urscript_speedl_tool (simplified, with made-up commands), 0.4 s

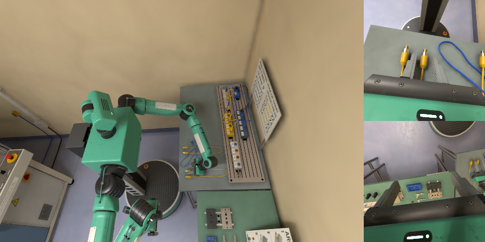R -229 926 96, 0 100 0, 0 0 100, 110. L -103 1281 429, -70 71 1, 2 0 100, 32. Base. Camera 1298, -10 83 55, 99 12 0

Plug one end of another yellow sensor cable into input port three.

right: speedl(in_tool([0.000, 0.000, 0.000, 0.00, 0.00, 0.00]), a=5)
right: rq_move(0)
left: speedl(in_tool([0.001, 0.000, 0.002, 0.00, -0.01, 0.00]), a=5)
left: rq_move(255)
set_base([0.000, 0.000, 0.000])
